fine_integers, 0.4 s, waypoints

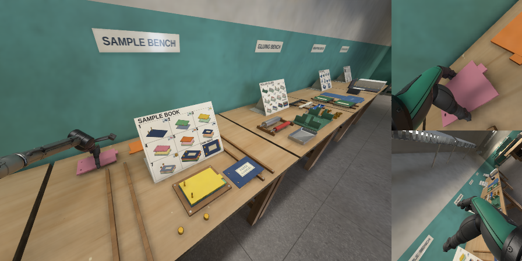R 203 -319 1459, 90 44 8, 41 -89 20, 96, tips 15 -12 123, 21 106 124, 4 106 125, -13 107 122, -28 104 102. L 694 447 844, -3 12 -99, -89 -45 -3, 96, tips 17 13 123, 21 -102 124, 2 -103 127, -13 -114 117, -28 -111 97. Base. Camera 140 -9 1337, 85 -9 -53, -10 -100 1
20267,-31861,145910,-19082,-6450,-21633,9600,1496,-1203,12307,2111,10565,12424,395,10633,12532,-1254,10669,12162,-2814,10436,10223,69351,44699,84363,-26032,15953,1343,9600,1673,1259,12288,2134,-10237,12417,185,-10273,12697,-1271,-11437,11712,-2847,-11140,9733,0,0,0

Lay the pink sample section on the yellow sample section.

20237,-31897,145894,-19082,-6448,-21634,9600,1492,-1200,12307,2112,10562,12425,393,10631,12533,-1256,10666,12164,-2816,10434,10224,69062,44560,89838,-26040,15946,1330,8515,1729,-576,12671,2137,-9149,12643,174,-9637,12772,-1276,-11423,11717,-2847,-11155,9706,-6,-7,-1
